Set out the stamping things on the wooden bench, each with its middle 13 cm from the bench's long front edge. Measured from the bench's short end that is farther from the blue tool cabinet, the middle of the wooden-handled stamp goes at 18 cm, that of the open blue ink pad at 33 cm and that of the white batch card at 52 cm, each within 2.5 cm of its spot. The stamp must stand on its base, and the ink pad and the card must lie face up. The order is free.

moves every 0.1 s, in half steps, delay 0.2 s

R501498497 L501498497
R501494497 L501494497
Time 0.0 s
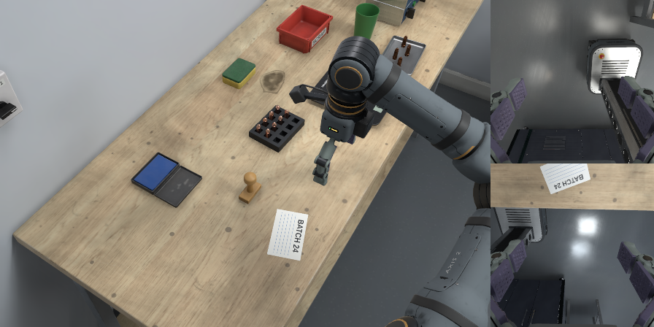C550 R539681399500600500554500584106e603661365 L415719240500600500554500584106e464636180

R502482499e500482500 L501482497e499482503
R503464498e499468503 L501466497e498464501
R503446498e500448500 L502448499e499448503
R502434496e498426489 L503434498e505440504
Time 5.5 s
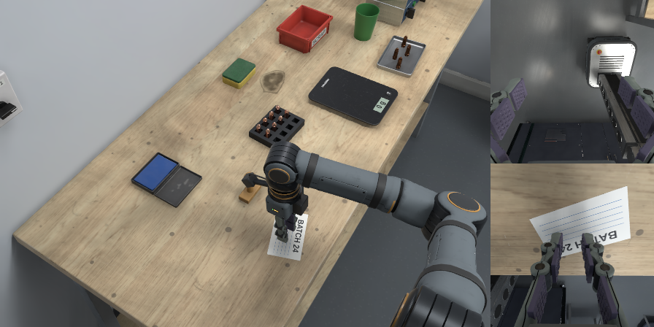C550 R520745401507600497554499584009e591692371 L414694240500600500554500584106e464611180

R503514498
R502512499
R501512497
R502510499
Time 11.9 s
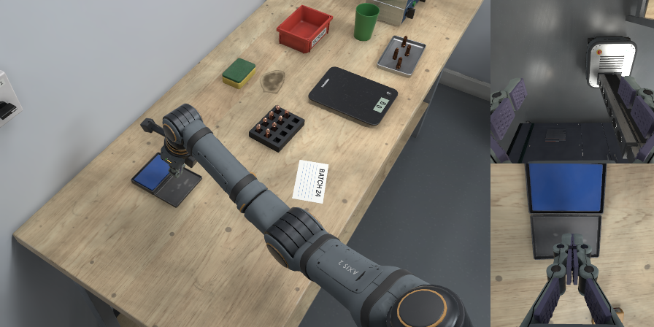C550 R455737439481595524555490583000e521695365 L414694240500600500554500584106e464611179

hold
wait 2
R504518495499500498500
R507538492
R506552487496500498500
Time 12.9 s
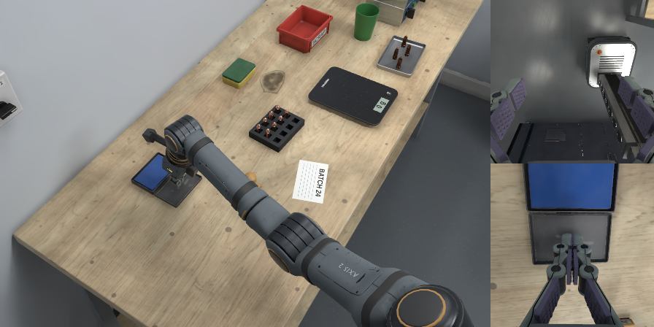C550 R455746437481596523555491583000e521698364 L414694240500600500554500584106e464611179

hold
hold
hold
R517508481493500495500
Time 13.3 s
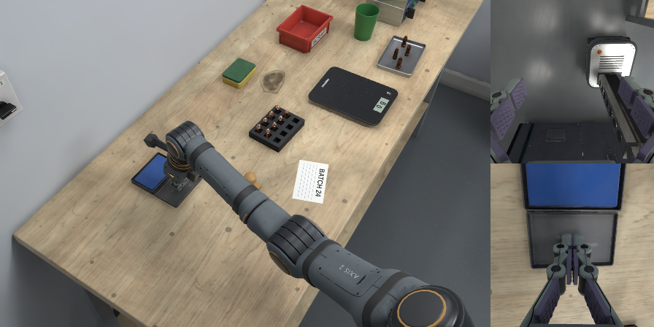C550 R455748437481595523555491583000e521698364 L415694239500600500554500584106e464611180

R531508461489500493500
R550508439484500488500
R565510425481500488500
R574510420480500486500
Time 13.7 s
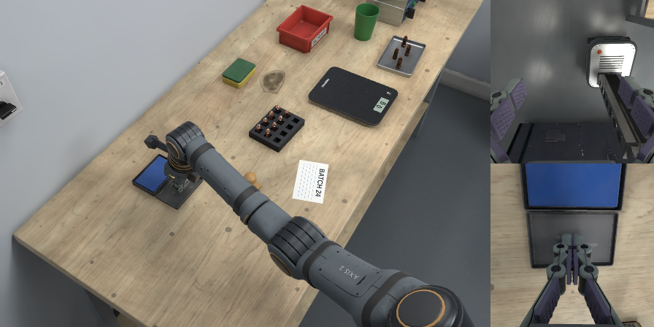C550 R458748434483596521555492583000e524703363 L414694239500600500554500584106e464611180

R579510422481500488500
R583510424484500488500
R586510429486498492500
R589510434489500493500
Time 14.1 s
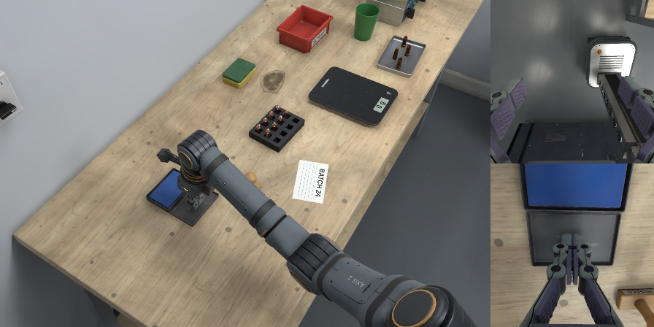C550 R469748421489599512555496584000e536713360 L414694239500600500554500584106e464611180

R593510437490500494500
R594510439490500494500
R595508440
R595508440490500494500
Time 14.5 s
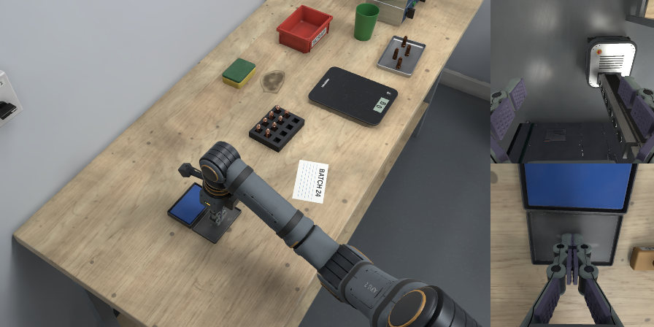C550 R484748410492599507554498584000e553718360 L414694239500600500554500584106e464611180

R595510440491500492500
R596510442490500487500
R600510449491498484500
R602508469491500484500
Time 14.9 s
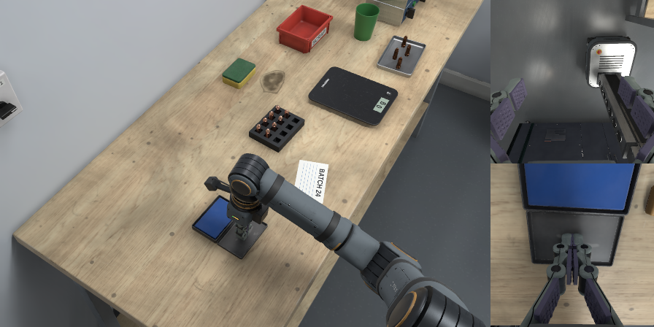C550 R499748400495600504554500584000e574714362 L414694239500600500554500584106e464611180

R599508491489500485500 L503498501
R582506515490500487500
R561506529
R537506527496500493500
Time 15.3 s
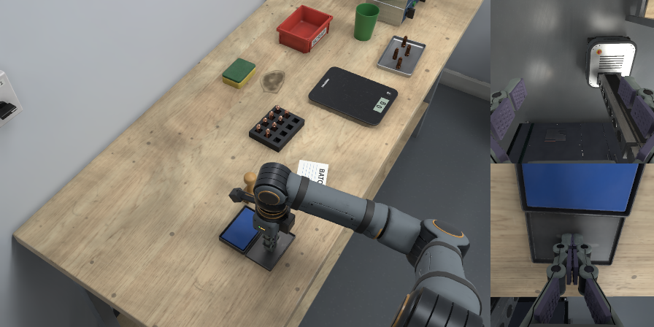C550 R513749395502600501554498584000e588702367 L414694239500600500554500584106e464611180

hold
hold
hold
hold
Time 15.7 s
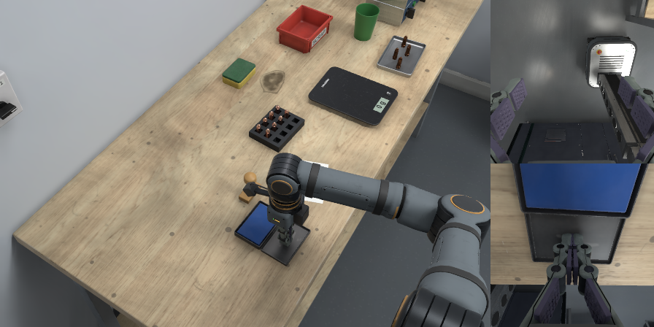C550 R520748399506600497554499584000e593692371 L414694239500600500554500584106e464611180

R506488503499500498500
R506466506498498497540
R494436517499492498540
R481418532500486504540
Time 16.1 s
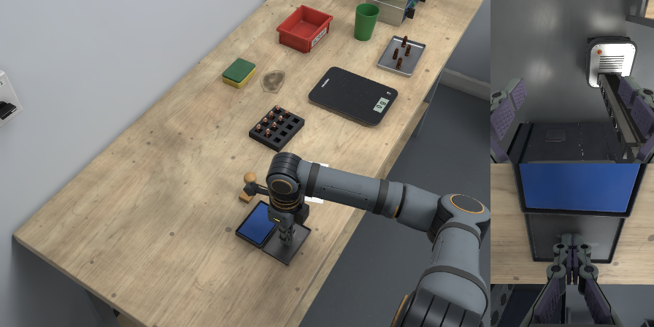C550 R521747400507600497554499584000e593691371 L414694240500600500554500584106e464611180

R466418552503484512540
R454426573506482518540
R447434588509480523533
R446440594510480524500
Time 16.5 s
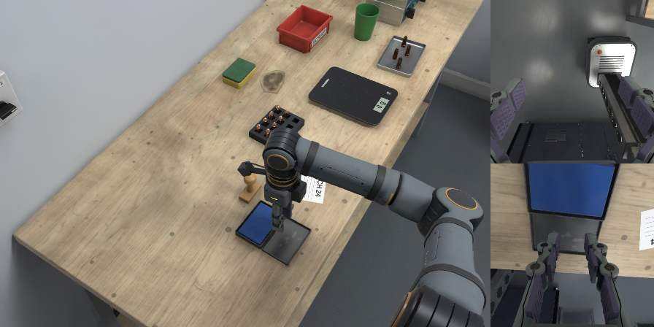C550 R516734408502600498546501589045e586692374 L415694239500600500554500584106e464611180

R447446596511480526500
R449456592512482525500
R458474575510486522500
R470494557510490517500
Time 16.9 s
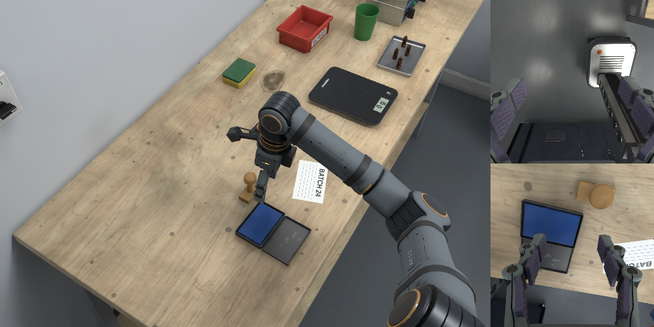C550 R506725424487599502535503594064e574697376 L414694240500600500554500584106e464611180

R484502532
R495502515506496506500
hold
hold
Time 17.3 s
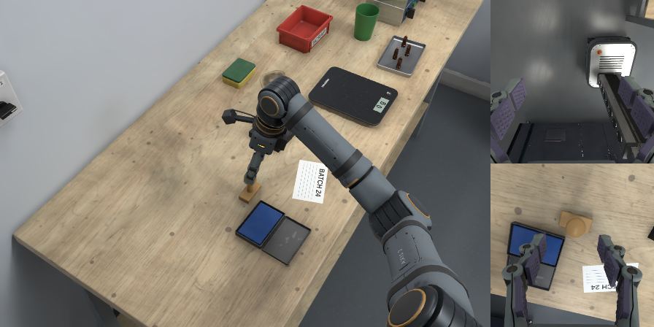C550 R502724431480598504531502595064e569697376 L414694240500600500554500584106e464611179

hold
hold
R497516499
R496534500
R492552502
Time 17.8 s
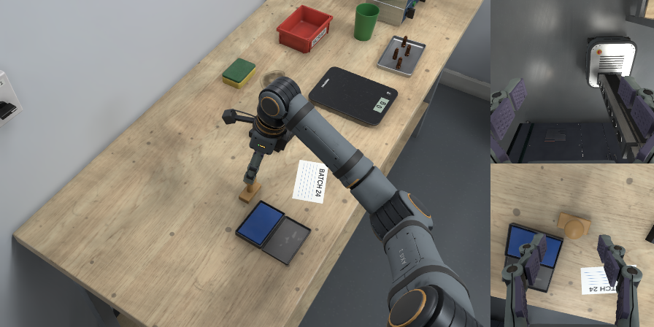C550 R502724432479598505530501595064e569697376 L415694240500600500554500584106e464611180

R492556502
R493554504
R494546501
R498530501
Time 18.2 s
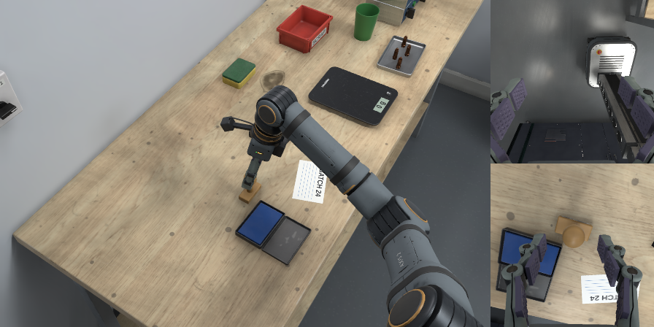C550 R501733433479598505530502595064e568701374 L415694240500600500554500584106e464611180

R499512498
hold
R501498497500500500460
R501498497500500500460
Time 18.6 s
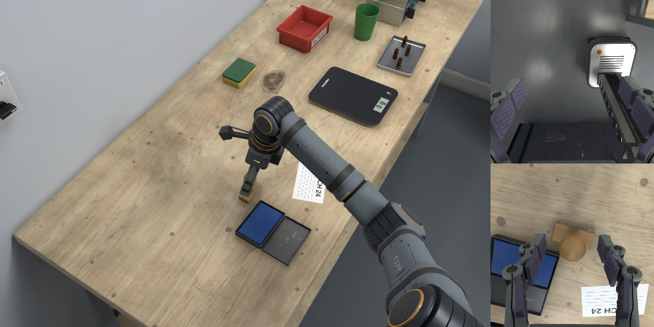C550 R500738433479598505530501595064e567703373 L415694240500600500554500584106e464611180

R502498499500500500460
R502498499500500500460
R502498499500500500460
R501498497500500500467
